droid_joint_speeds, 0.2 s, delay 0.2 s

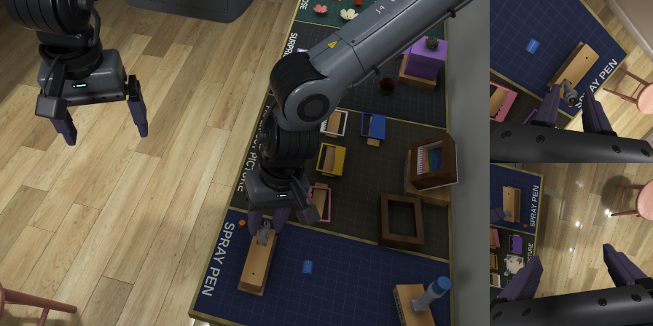R joints 136 0 -117 90 -60 46 -22, 459 41 303, 1 3 -100, 40 -91 -2, 94. L joints -48 129 34 123 -49 2 3, 446 287 109, 19 -8 -98, 47 -86 17, 36. Torso joints 537. Base. Camera 780 341 752, -57 -16 -81, -27 96 0

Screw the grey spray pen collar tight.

[0.02, 0.00, 0.00, -0.01, -0.01, 0.02, -0.01, 0.00, -0.20, 0.12, 0.26, -0.19, -0.31, 0.22, 2.00, 0.62, -0.009, 0.000, 0.000, 0.00]
